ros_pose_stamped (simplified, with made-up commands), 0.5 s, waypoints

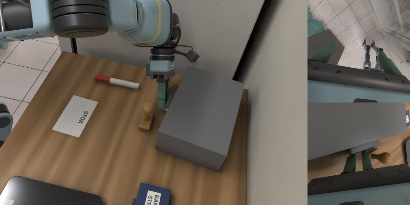R 499 -496 30, -30 -57 -77, -64 -47 60, 16. L 421 344 321, 0 0 -100, 0 -100 0, 110. Camera 146 -896 662, 40 50 -76, 84 -54 8
right_pose: {position: {x: 0.4991, y: -0.4961, z: 0.0303}, orientation: {x: 0.858, y: -0.383, z: -0.020, w: 0.340}}
right_gripper: {position: 0.0157}
left_pose: {position: {x: 0.4212, y: 0.3445, z: 0.3214}, orientation: {x: -1.000, y: 0.000, z: 0.000, w: 0.000}}
left_gripper: {position: 0.1100}

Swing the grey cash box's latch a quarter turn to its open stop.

right_pose: {position: {x: 0.5089, y: -0.4907, z: 0.0437}, orientation: {x: 0.866, y: -0.390, z: 0.000, w: 0.313}}
left_pose: {position: {x: 0.4209, y: 0.3447, z: 0.3213}, orientation: {x: -1.000, y: 0.000, z: 0.000, w: 0.000}}
